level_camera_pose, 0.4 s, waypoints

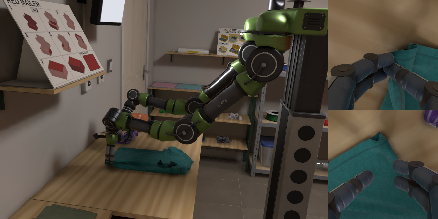R -190 606 1557, 0 100 -1, 57 1 82, 24, tips 0 -21 146, 12 20 147, -12 20 147. L -232 621 1313, -9 99 -5, -9 5 100, 0, tips 0 9 143, 12 4 144, -12 -1 146. Base. Camera 678, 1 27 96, 100 -4 0
R452652639500600499557501582024t500500500i500500500m500500500 L442655578491599495491505600000t500500500i500500500m500500500 B500500500

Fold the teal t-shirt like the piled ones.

L442658575495600501494499600000t500483492i500510494m500515492
